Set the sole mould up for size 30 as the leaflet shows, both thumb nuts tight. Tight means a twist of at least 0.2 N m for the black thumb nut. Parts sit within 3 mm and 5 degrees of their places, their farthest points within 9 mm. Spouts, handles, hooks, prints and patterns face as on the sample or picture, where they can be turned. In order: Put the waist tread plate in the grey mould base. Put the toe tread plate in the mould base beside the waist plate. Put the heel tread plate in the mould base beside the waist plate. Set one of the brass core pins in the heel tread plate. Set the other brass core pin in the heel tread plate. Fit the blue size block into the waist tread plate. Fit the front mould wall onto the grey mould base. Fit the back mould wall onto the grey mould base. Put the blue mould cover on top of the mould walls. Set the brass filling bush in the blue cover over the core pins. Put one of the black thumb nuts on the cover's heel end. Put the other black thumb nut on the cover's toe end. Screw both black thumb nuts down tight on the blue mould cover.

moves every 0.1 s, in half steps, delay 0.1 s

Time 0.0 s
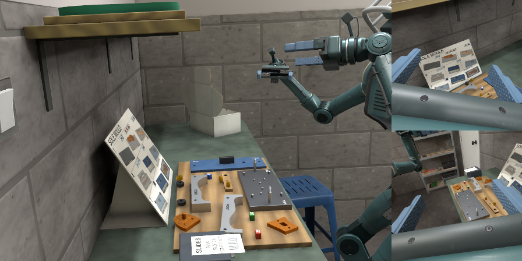C515 R572549627479507403402494521110e637598672 L559520514411508545544538581110e619575445

hold
B503502503
B510508510
B519515519
B528523527
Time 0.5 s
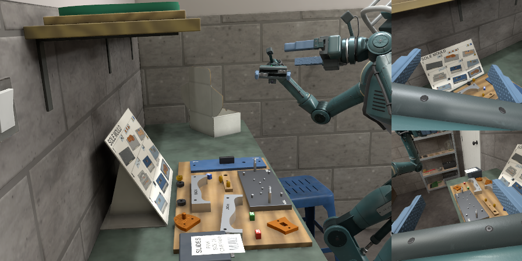C515 R566549622482507402402494518110e629598669 L556520509410508542542538582110e618575441

B535528534
B539532538
B541533540
B540533539
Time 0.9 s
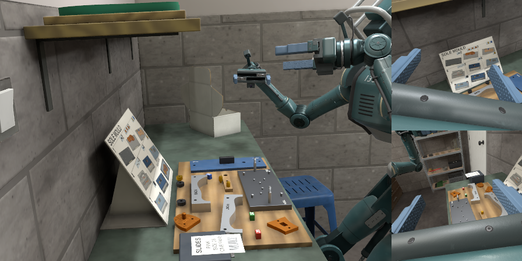C515 R540549599493507400400494507110e598598652 L543520485406508532532538587110e613575425

B536530536
B531525531
B524519524
B515512515
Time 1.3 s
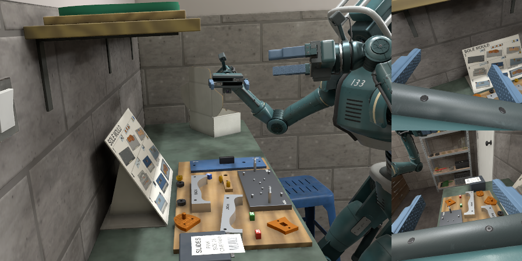C515 R521549576503507400400494497110e574598636 L535520463403508523524538589110e611575411

B506505506
hold
hold
hold
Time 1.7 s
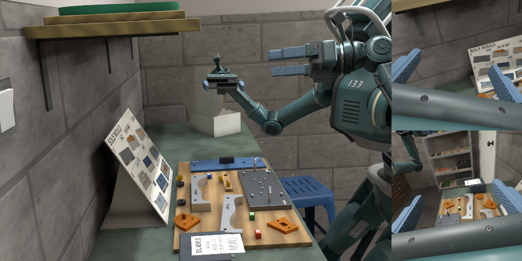C515 R520549574504507400400494496110e571598634 L535520462403508522523538589110e611576410

hold
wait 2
L500502500
L496510500502500496500e510494497
L489522504507498489500e525478488
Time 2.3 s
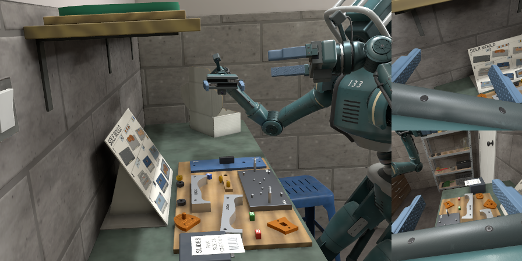C515 R520549574504507400400494496110e571598634 L535520461403508522523538589110e611576410

L481538507513496483500e538462485
L478552510516496476500e545448483
L476566514518496471500e548432483
L475576517519494470500e542422489
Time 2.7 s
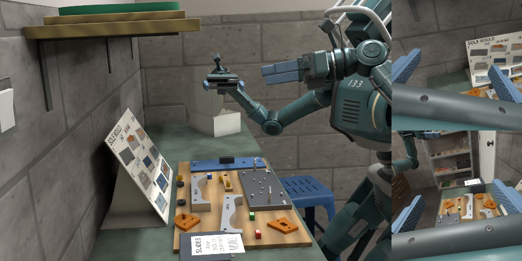C515 R520549574504507400400494496110e571598634 L531528463404518520525527593110e618568407

L477584520518494468500
L484582524518494468500
L489574520518494471500e511426503
L494562517514496476500e503442505
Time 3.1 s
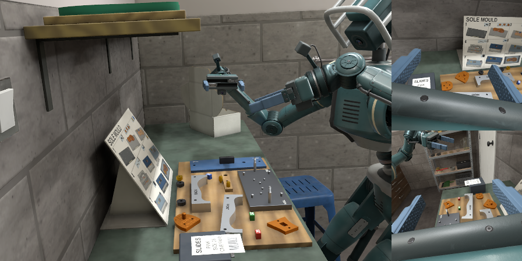C515 R520549574504507400400494496110e571598634 L526546467409537519524507597110e625550405

L497542511509498483500e497462506
L499522505504498491500e498482501
hold
hold
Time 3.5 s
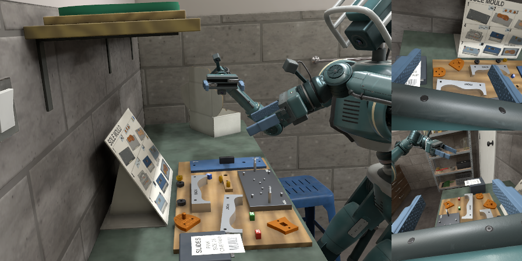C515 R520549574504507400400494496110e571598634 L525556470414548520522497598110e625541406

hold
hold
hold
L501504497
L500516493496500498500
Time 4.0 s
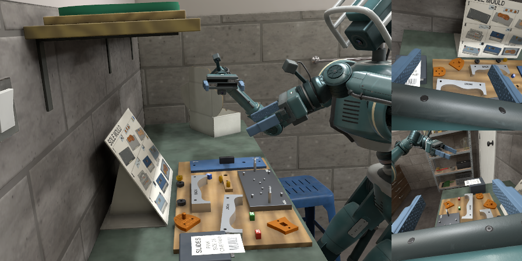C515 R520549574504507400400494496110e571598634 L525556470414548520522497598110e625541406

L502532483493500492500
L504550475489500486500e502522496
L507568473487502482500e503522498
L511584475484506477500e496536498
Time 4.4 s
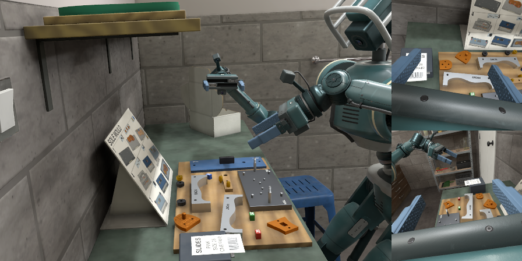C515 R520549574504507400400494496110e571598634 L526567465420557517522503597110e625547405

L517596481484510472500e494550494
Re500498500 L523608489482516469500e490554499
L532612502482524469500e489556502
L541618515480532466500e480560505
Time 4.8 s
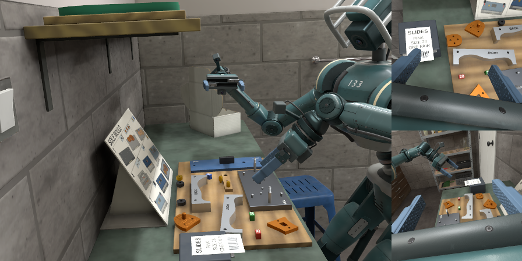C515 R520549574504507400400494496110e571598634 L530585462433572517532508594110e624555405

L547614525481536465500e473560509
L546598535485540467500e470550508
L548588539487542470500e471544510
L547574537488542475500e470540513
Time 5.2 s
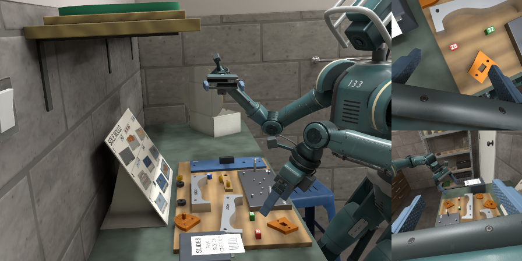C515 R520549574504507400400494496110e571598634 L540610469460589522561507579110e619567406

L544562535490538478500e472534512
L538546529493532483500e477526511
L529532522495526487500e482518508
L518518515498516492500
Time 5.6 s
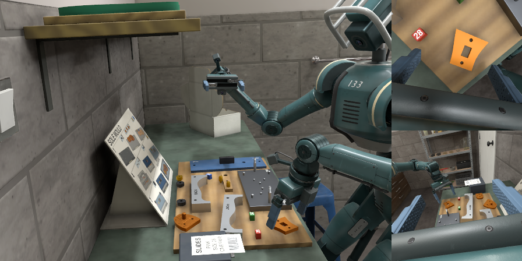C515 R520549574504507400400494496110e571598634 L549623476481595524581501559110e613575409

L509508507500506496500
hold
L500500500500500500500
hold
L500500500500500500460
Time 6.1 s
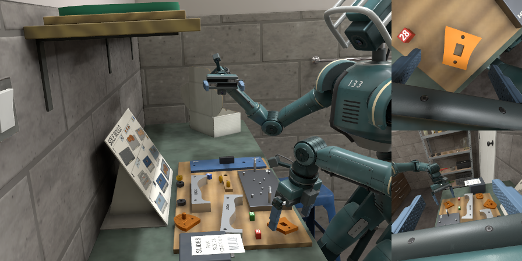C515 R520549574504507400400494496110e571598634 L551624477485596524584499555110e611576410

L497504499500500500460
L497510499500500500460
L498516501501500502464
L500518500
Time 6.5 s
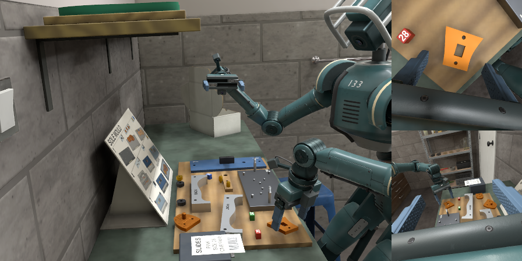C515 R520549574504507400400494496110e571598634 L551626478484596525584500555079e611577410

L502518499
L500516500
L500512500
hold
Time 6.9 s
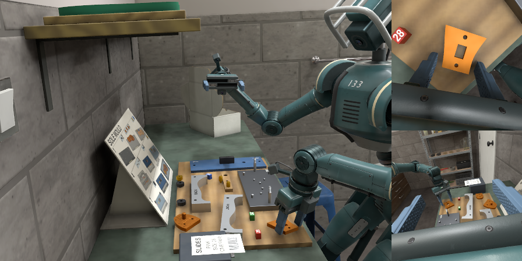C515 R520549574504507400400494496110e571598634 L551630477484596525584500555061e612578410

hold
L500500500500500500478
hold
hold
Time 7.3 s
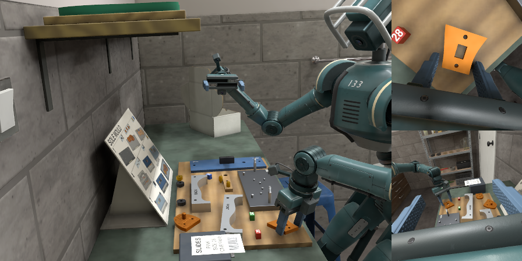C515 R520549574504507400400494496110e571598634 L551630477484596525584500555047e612578410

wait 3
L500498500500500500492
hold
hold
L498490501
L499476503
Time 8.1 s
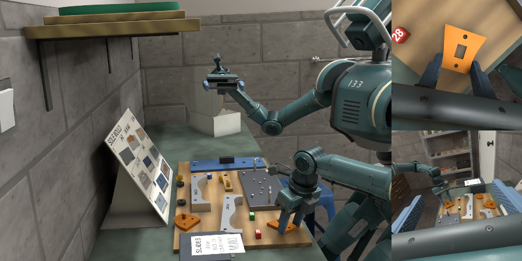C515 R520549574504507400400494496110e571598634 L551630477484596525584500555045e612578410

L499452514500504500500
L496426533500508500500
L493422560500514500500
L490432585500520500500
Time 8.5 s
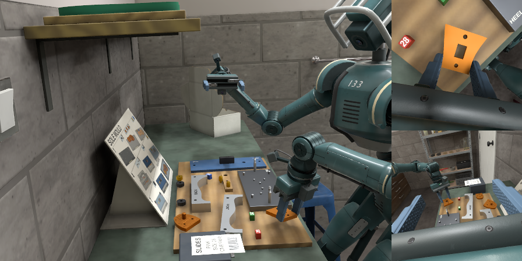C515 R520549574504507400400494496110e571598634 L550617483485596525586500551045e603581414

L486454603500524500500
L484474611500526500500
L486492615500526500500
L487506617500528500500
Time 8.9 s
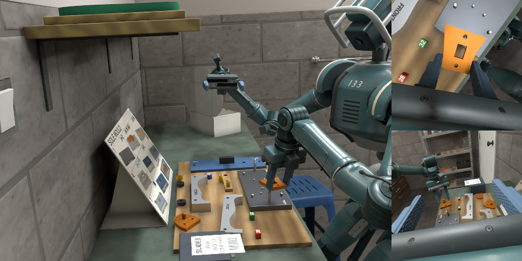C515 R520549574504507400400494496110e571598634 L547609503490596527593500536045e584587427

L487520612502526499500
L488532602503524501500
L490540582503520501500
L493546560501514502500
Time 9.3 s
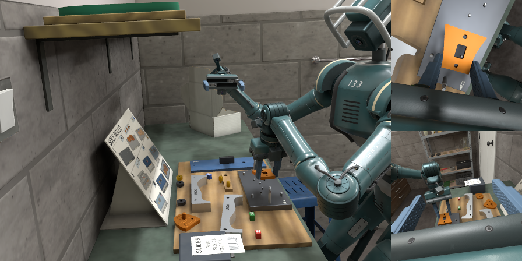C515 R520549574504507400400494496110e571598634 L545613527496596528599499517045e569591447

L497540534501508502500
L499528514
L499516503
L500508500
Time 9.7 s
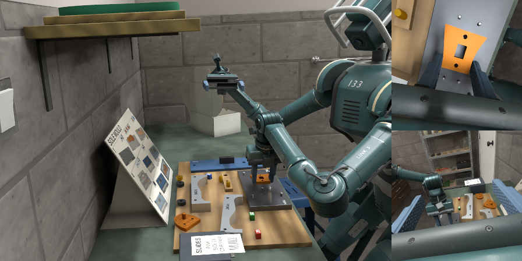C515 R520549574504507400400494496110e571598634 L544621536498596528600500510045e567595454

hold
hold
hold
L500502500
L499506498
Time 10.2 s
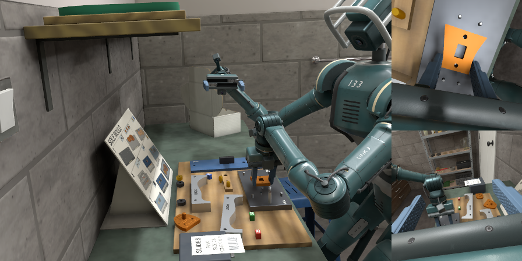C515 R520549574504507400400494496110e571598634 L544622536498596529600500510045e568595454

L499510498
L500510500502500499500
L500510500
L500510500
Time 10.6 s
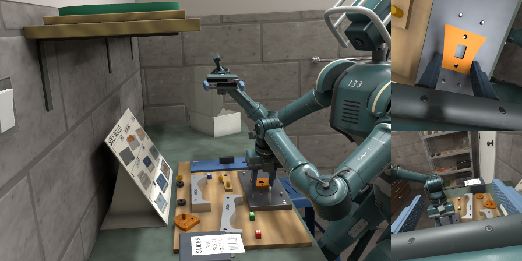C515 R520549574504507400400494496110e571598634 L544624536498596529600499510045e569596453

L500510500
L500508500
hold
hold
L500502500500500500510
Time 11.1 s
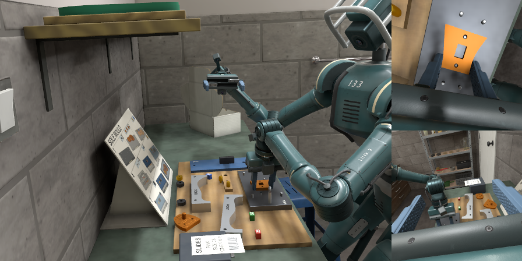C515 R520549574504507400400494496110e571598634 L544626536498596529600499510045e569597453

L500500500500500500508
hold
L500496500
L494484497500498500500
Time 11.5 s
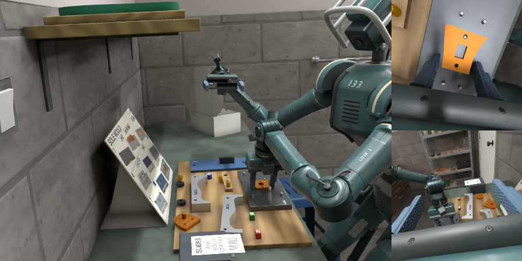C515 R520549574504507400400494496110e571598634 L544626536498596529600499510053e569597453

L483472491499490498500
L456464473496472498500
L427462455495456499500
L410468442495446499500
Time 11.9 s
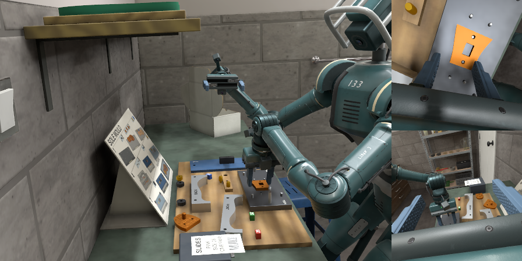C515 R520549574504507400400494496110e571598634 L536619532494596527597499525053e567592452

L401478438496440500500
L397486435497436502500
L397492435498436504500
L396498434499436505500
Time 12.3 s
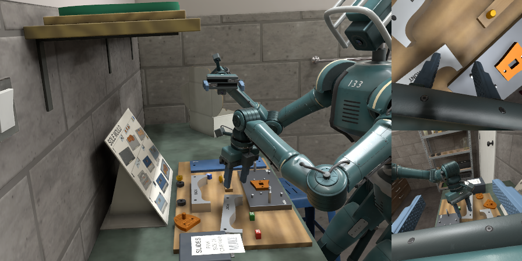C515 R520549574504507400400494496110e571598634 L517615519485597520579500561053e565588450

L397504435501438506500
L401508438504440507500e492496514
L408512443503444510500
L424516454503454510500
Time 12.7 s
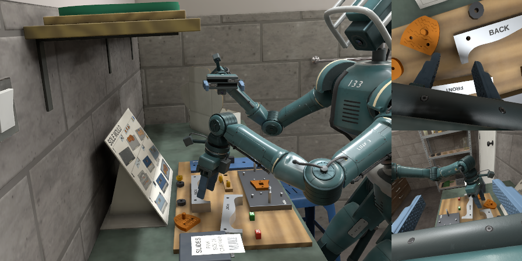C515 R520549574504507400400494496110e571598634 L492616503473596510537501593053e562585453

L442516465504466507500
L463516477503478505500
L481516488500488504500
L494512497
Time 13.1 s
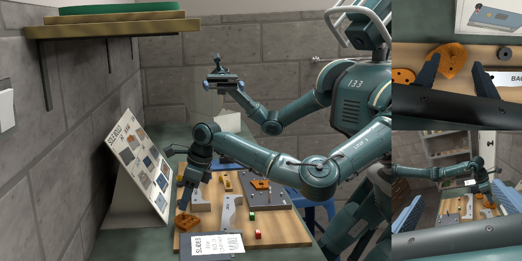C515 R520549574504507400400494496110e571598634 L481619496467594505514500599053e562585455

hold
hold
hold
L500508500500500500475
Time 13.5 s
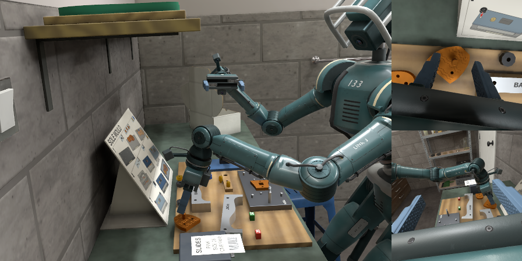C515 R520549574504507400400494496110e571598634 L481621496467594504514501599053e562585455

L500516500
L500522500
L500524500
L500524500
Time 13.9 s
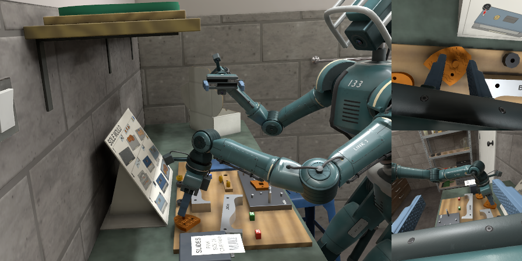C515 R520549574504507400400494496110e571598634 L481625496467594504514501599028e562587455

L500520500
L502512499
hold
hold
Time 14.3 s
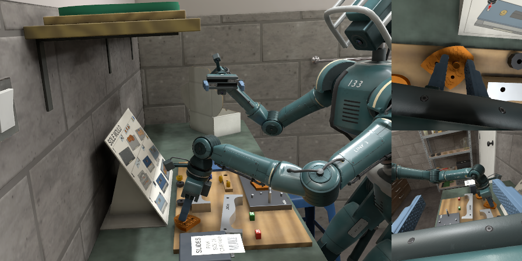C515 R520549574504507400400494496110e571598634 L481628496467594504514501599028e563588455

hold
L500498500502500499480
hold
hold
hold
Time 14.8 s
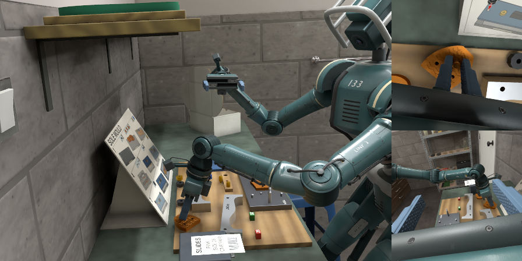C515 R520549574504507400400494496110e571598634 L481628496467594505514500599011e563588455

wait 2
L498500501500500500496
L498500501500500500504
L500500500
hold
L500492500
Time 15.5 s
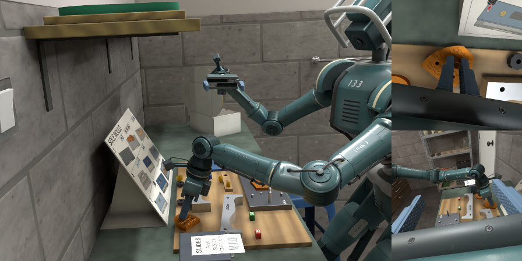C515 R520549574504507400400494496110e571598634 L481628496467594505514500599010e563588455

L501476502
L514454515500506500500
L538436538500516500500
L563438560498526501500
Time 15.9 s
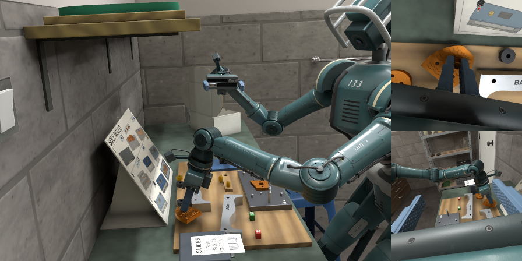C515 R519549574504507400400494496110e571598634 L483621498467594506517500599010e562586454

L579454579500532500500
L590472589500536500500
L594484593500538500500e501520518
L595492595501538497500
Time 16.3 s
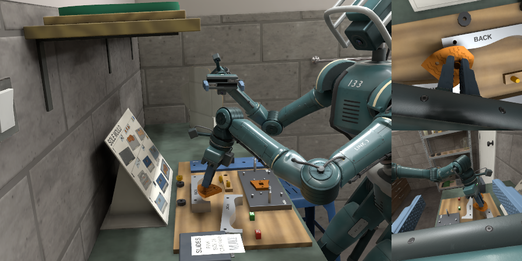C515 R520549574504507400400494496110e571598634 L501611516469594513541501591010e563586454

L596498596501538497500
L598504595500538500500
L596510592500538500500
L592514590501538497500
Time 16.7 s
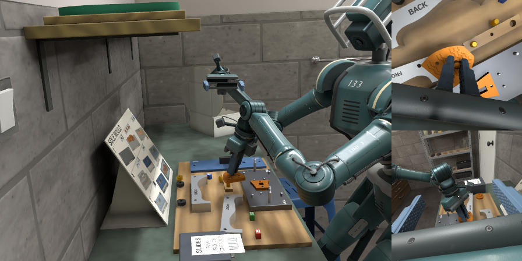C515 R520549574504507400400494496110e571598634 L522611537474594522565500576010e562590460

L587516585501536497500
L577518575500530500500
L562520558500524500500
L545520541502516499500
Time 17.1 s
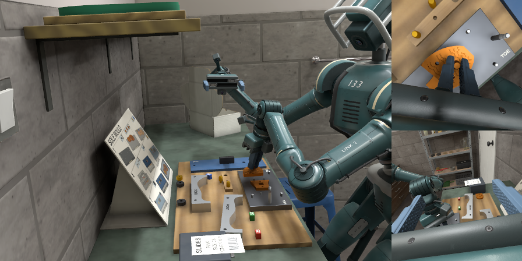C515 R520549574504507400400494496110e571598634 L541616556482594527583500556010e561594472

L525518522502510499500e509518516
L511512510e507512508
L502506503500502500500
hold
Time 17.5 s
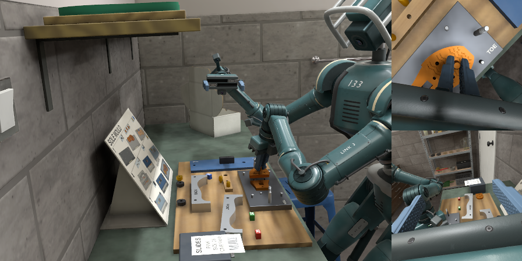C515 R520549574504507400400494496110e571598634 L545619559483594529586499552010e562596475

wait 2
L500502500
L500508500
L500512500
L499512498
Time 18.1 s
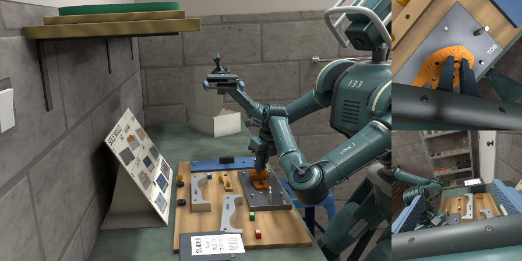C515 R520549574504507400400494496110e571598634 L545620559483594529586499551010e563597474

L499510498500498500500
L500510500
L501510502
L500510500
